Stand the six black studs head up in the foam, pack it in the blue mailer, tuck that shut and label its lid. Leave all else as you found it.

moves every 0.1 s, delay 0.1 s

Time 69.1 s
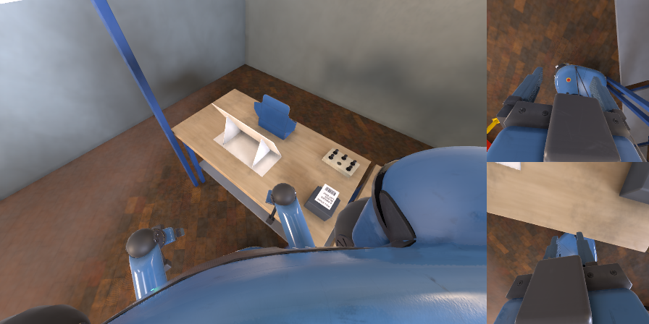C556 R534685312508597524595499470034e556650227 L422686278491597523594500535094e454648192 E483556

R499501500 L500500501
hold
hold
hold
hold
B501503498
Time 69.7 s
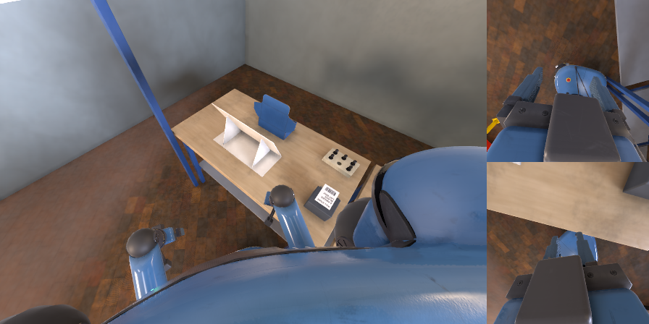C556 R533686312507597524595500470034e557649226 L422686278491597523594500535094e454648192 E483556

B501506496
B502509494
B502512493
B503515491
B503518488
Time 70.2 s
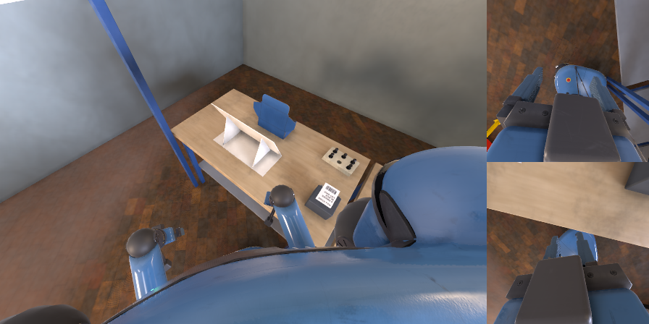C556 R533686312507597524595500470034e557649226 L422686278491597523594500535094e454648192 E483556

B504521486
B505523485
B505526483
R499500500 B505529481
B506531480
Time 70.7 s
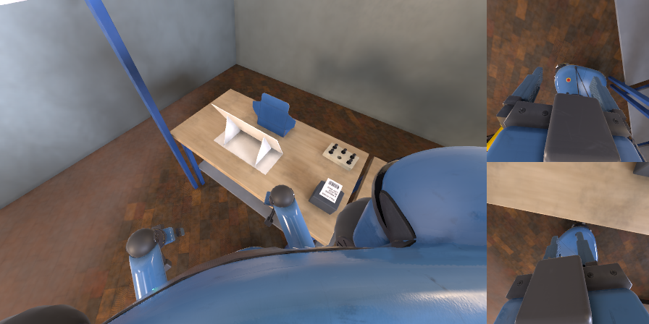C556 R533686312507597524595500470034e557649226 L422686278491597523594500535094e454648192 E483556

B507533478
B508537476
B508539474
B509541473
B509543472
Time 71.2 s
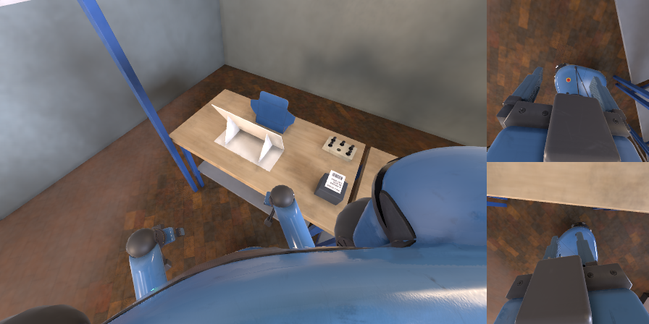C556 R533686312507597524595500470034e557649226 L422686278491597523594500535094e454648192 E483556

B510546470
B510548468
B511550467
B511552466
B512554465
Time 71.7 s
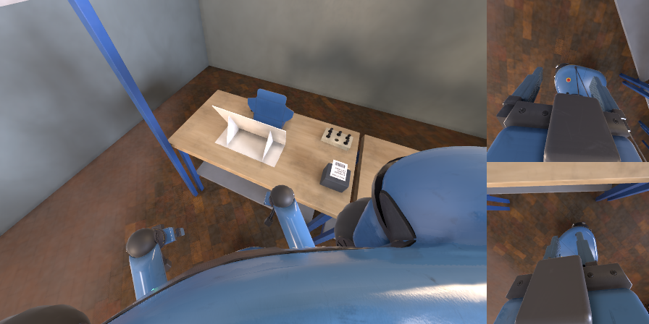C556 R533686312507597524595500470034e557649226 L422686278491597523594500535094e454648192 E483556

B512556464
B512557462
B513559461
B514560460
B514562460
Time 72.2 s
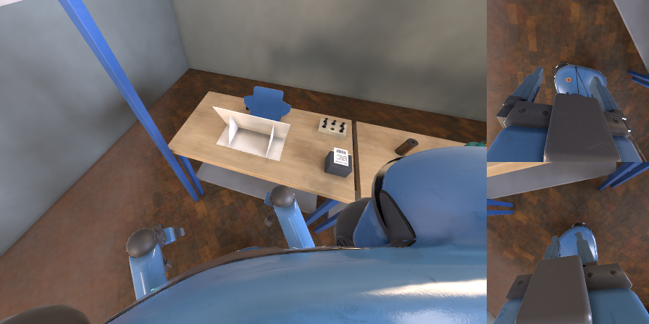C556 R533686312507597524595500470034e557649226 L422686279491597523594500535094e454648192 E483556

B513563459
B514564458
B515564457
B515566456
B515567456
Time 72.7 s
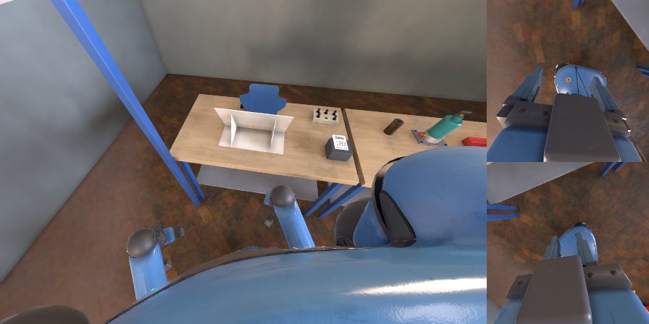C556 R533686312507597524595500470034e557649227 L422686279491597523594500535094e454648192 E483556

B515567456
B515568456
B515569455
B516569455
B516568455
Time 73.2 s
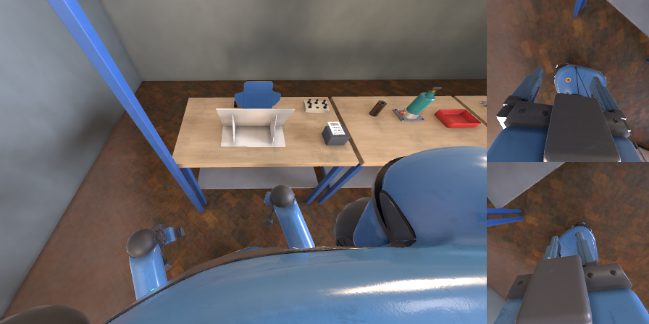C556 R533686312507597524595500470034e557649226 L422686279491597523594500535094e454648192 E483556

B516568454
B515568454
B515569455
B515569455
B515568456
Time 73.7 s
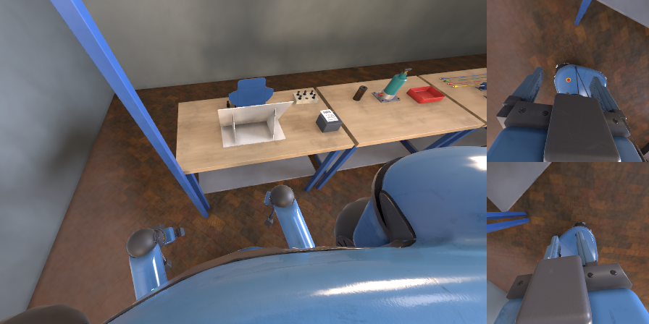C556 R533686312507597524595500470034e557649226 L422686278491597523594500535094e454648192 E483556

B515567456
B515566456
B515566456
B515565457
B514564458
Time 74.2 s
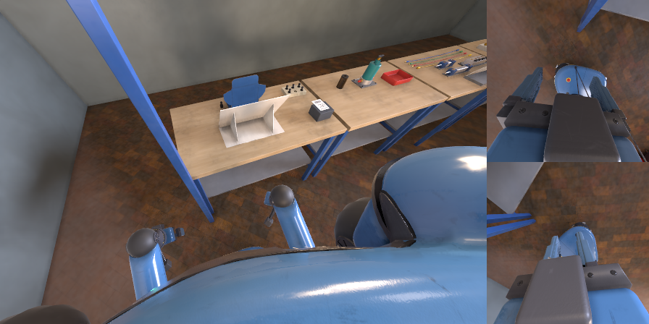C556 R533686312507597524595500470034e557649226 L422686278491597523594500535094e454648192 E483556

B514562459
B514561460
B513560461
B512559462
B512557462
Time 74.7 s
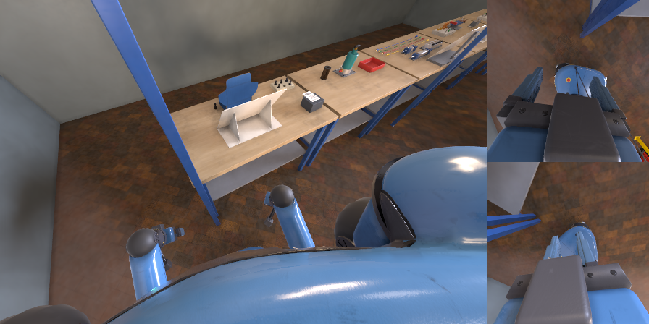C556 R533686312507597524595500470034e557649226 L422686278491597523594500535094e454648192 E483556

B512555463
B512553465
B511552466
B511550468
B510547469
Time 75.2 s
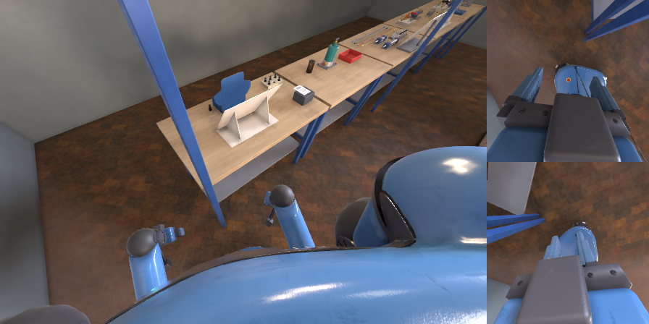C556 R533686312507597524595500470034e557649226 L422686278491597523594500535094e454648192 E483556

B510545470
B509543472
B508541474
B507538475
B507535476
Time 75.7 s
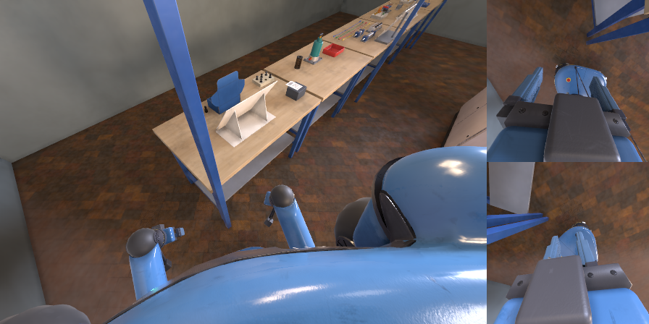C556 R533686312507597524595500470034e557649226 L422686278491597523594500535094e455648192 E483556

B507533478
B507531480
B506528482
B505525483
B504523485
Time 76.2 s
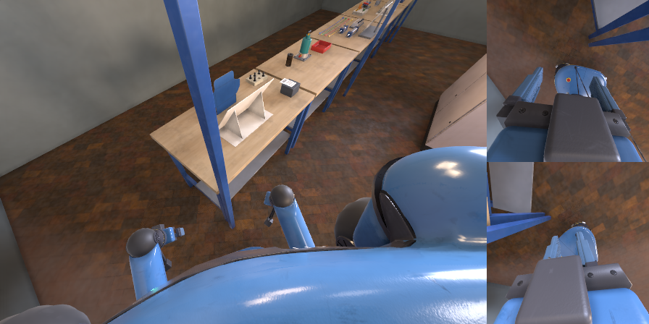C556 R533686312507597524595500470034e557649226 L423686278491597523594500535094e455648192 E483556

B504520487
B503517489
B502514491
B502511493
B502508495
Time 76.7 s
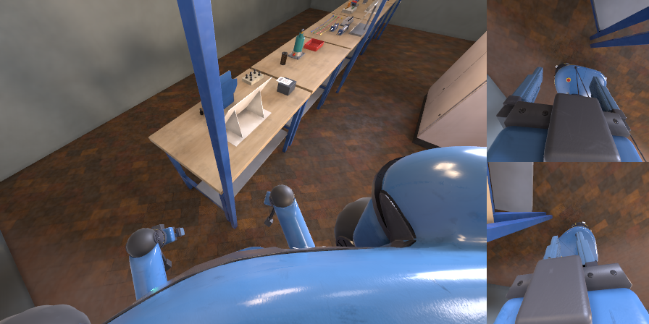C556 R533686312507597524595500470034e558649226 L423686278491597523594500535094e455648192 E483556

B501505497
hold
B500502499
B501504497
B501507495
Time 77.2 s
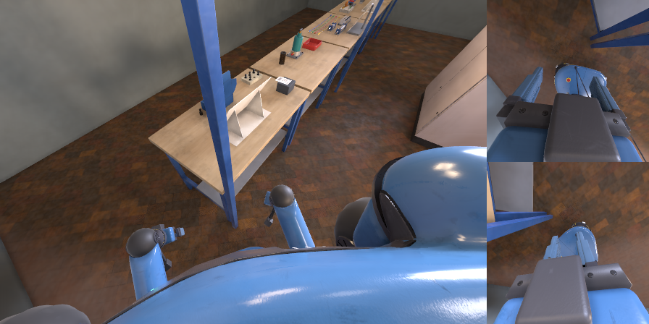C556 R533686312507597524595500470034e557649226 L422686278491597523594500535094e454648192 E483556

B501510494
B501514493
B502517490
B503519488
B503522487
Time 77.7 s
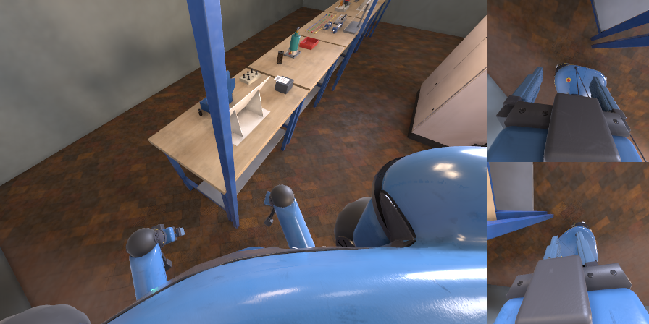C556 R533686312507597524595500470034e557649226 L422686278491597523594500535094e454648192 E483556

B503525485
B504529483
B504532481
B504534480
B505537478
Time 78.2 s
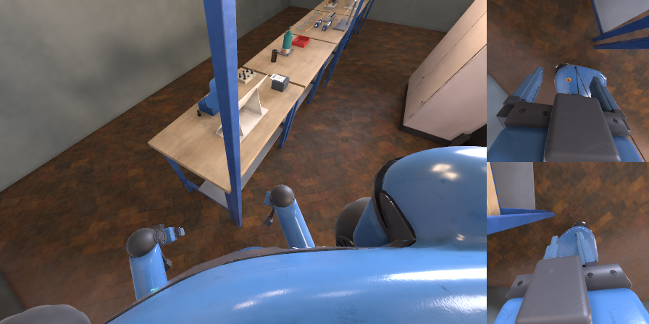C556 R533686312507597524595500470034e557649226 L422686278491597523594500535094e454648192 E483556

B505539476
B506542475
B506544474
B506547472
B507549471
